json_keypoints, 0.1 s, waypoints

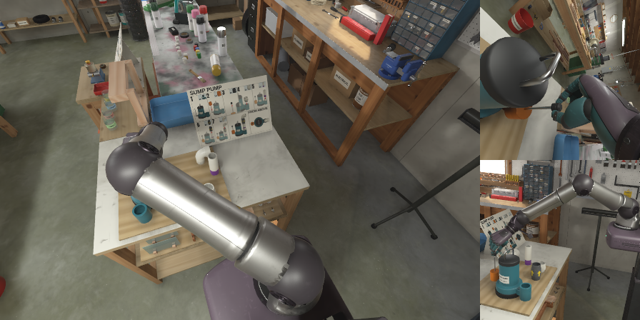R 707 309 1053, 46 -4 -89, 27 96 10, 5, tips 15 32 124, 16 59 125, 7 45 62, -10 43 55, -22 42 51. Base. Camera 13 129 1765, 57 -22 -80, -36 -93 0
{"arm": {"points": [652.0, 313.2, 1159.4, 703.2, 296.6, 1051.4, 710.0, 320.7, 1053.8], "thumb": [14.7, 31.8, 124.2], "index": [15.7, 58.9, 125.3], "middle": [6.8, 45.2, 62.3], "ring": [-10.3, 43.3, 55.5], "little": [-21.8, 41.5, 50.7]}, "base": [0.0, 0.0, 0.000]}

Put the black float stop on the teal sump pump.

{"arm": {"points": [653.4, 313.7, 1151.3, 704.7, 298.2, 1043.5, 710.3, 317.3, 1045.2], "thumb": [15.4, 40.5, 121.9], "index": [16.7, 49.9, 122.3], "ring": [-10.1, 42.8, 55.5], "little": [-21.1, 41.0, 51.2]}, "base": [-0.4, -0.3, 0.000]}
